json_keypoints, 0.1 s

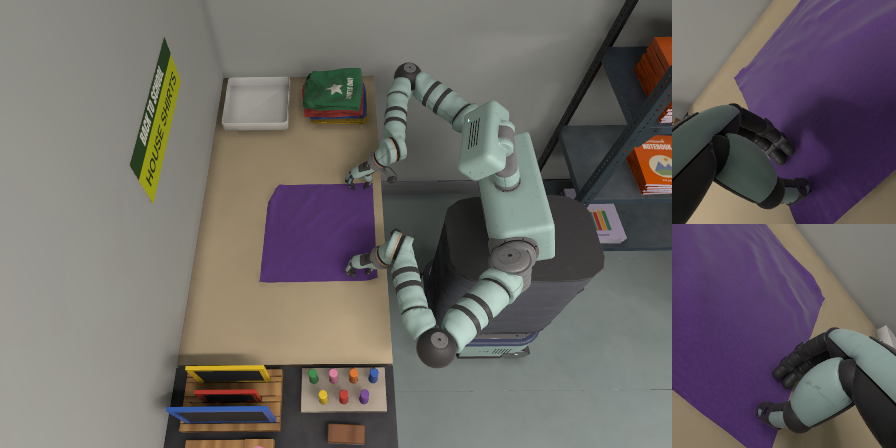R 514 -160 813, 0 0 -100, 100 -2 0, 26, tips 13 20 104, 18 58 105, 3 58 105. L 519 150 812, 0 0 -100, -100 2 0, 25, tips 12 -20 104, 17 -59 105, 4 -58 105. Base. Camera 575 776 2129, 1 -52 -86, -100 0 -1
{"right": {"points": [514.3, -160.4, 932.5, 491.7, -159.6, 812.5, 537.3, -160.6, 812.6], "thumb": [12.8, 20.3, 104.2], "index": [17.6, 58.4, 105.2], "middle": [3.4, 58.5, 105.1]}, "left": {"points": [518.8, 150.0, 932.5, 496.1, 150.7, 812.5, 541.3, 149.6, 812.5], "thumb": [12.5, -20.5, 104.2], "index": [17.4, -58.6, 105.3], "middle": [3.5, -57.9, 105.1]}, "base": [0.0, 0.0, 0.000]}

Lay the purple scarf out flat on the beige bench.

{"right": {"points": [512.8, -160.1, 931.8, 489.1, -159.5, 812.0, 535.0, -160.8, 811.7], "thumb": [12.8, 19.9, 104.3], "index": [17.3, 58.9, 105.3], "middle": [3.3, 58.6, 105.3]}, "left": {"points": [516.5, 150.3, 930.9, 493.1, 151.3, 810.9, 539.6, 149.9, 810.9], "thumb": [12.5, -19.5, 105.2], "index": [17.3, -58.4, 105.3], "middle": [3.5, -58.9, 106.1]}, "base": [-0.2, 0.0, 0.000]}
